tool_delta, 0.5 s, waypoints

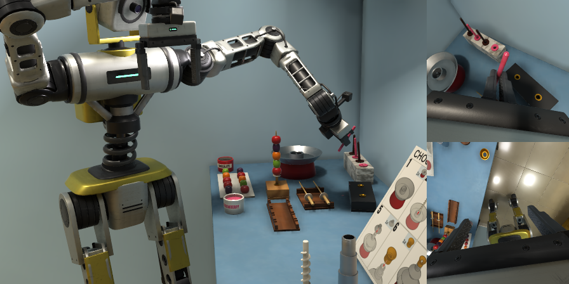R -96 128 1042, 0 100 0, -85 0 -53, 110. L 395 400 1500, 47 69 55, 42 37 -83, 7. Base. Camera 586, -1 25 97, 100 5 0

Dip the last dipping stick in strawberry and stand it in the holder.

R500500500500500500500 L555455625486540457501 B500500500
